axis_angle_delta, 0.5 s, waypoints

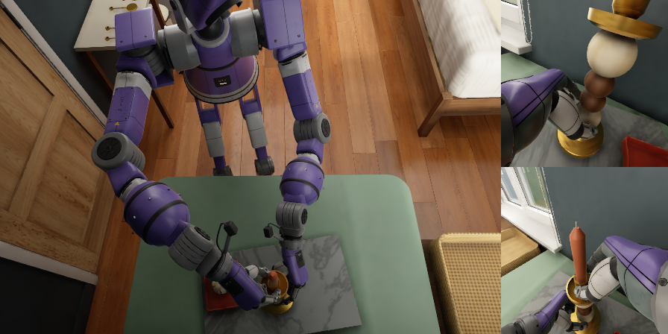R 693 17 1036, -11 56 -82, 98 20 0, 12, tips 15 28 124, 15 67 125, 6 44 73, -10 40 65. L 691 25 863, 34 -63 -70, -88 -47 -1, 29, tips 16 -17 124, 16 -76 125, 6 -45 63, -10 -43 55. Base. Camera 813 16 1828, -48 1 -88, 19 98 -9

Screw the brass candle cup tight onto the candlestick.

right position: -0.3 0.0 -0.2; rotation: -0.01 0.02 -1.00 30.5; gripper: 0.0; thumb: 0.1 1.5 -0.4; index: 0.2 -1.6 -0.4; middle: 0.0 0.0 -0.6; ring: 0.0 0.0 -0.6
left position: -0.1 0.1 -0.7; rotation: 0.69 0.68 0.24 1.0; gripper: 1.4; thumb: -0.2 -2.7 -0.6; index: 0.2 2.5 -0.6; middle: 0.0 0.0 0.0; ring: 0.0 0.1 0.1
base: 0.0 0.0 0.0
